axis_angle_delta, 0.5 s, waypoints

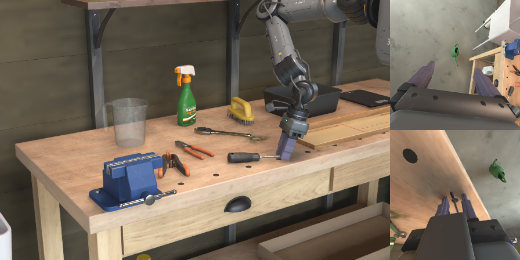R 232 -333 17, 27 -11 -96, 37 93 0, 32. L 410 349 364, 56 -15 -81, 3 -98 20, 94. Base. Camera 1374 958 653, -51 -80 -31, -84 54 0

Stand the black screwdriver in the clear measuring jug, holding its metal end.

right position: 0.0 0.0 0.0; gripper: 0.0
base: 0.0 0.0 0.0
